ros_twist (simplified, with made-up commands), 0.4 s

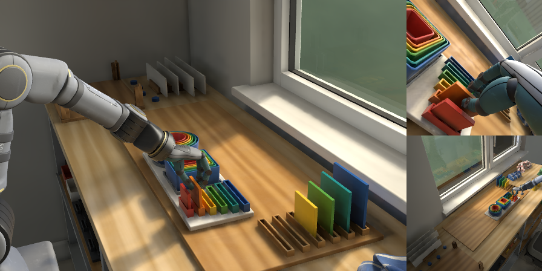R 492 146 88, 16 -3 -99, 98 -7 16, 4, tips 12 30 104, 18 46 105, 3 47 105. Base. Camera 138 -840 651, 33 86 -39, 93 -37 -4

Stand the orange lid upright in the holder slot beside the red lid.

twist: {linear: {x: 0.013, y: -0.011, z: 0.085}, angular: {x: 0.01, y: -0.03, z: 0.00}}
gripper: {position: 0.013}
thumb: {thumb_x: -0.001, thumb_y: -0.013, thumb_z: 0.001}
index: {index_x: 0.000, index_y: 0.017, index_z: 0.000}
middle: {middle_x: 0.000, middle_y: 0.015, middle_z: 0.000}
cmd_vel: {linear: {x: 0.000, y: 0.000}, angular: {z: 0.000}}
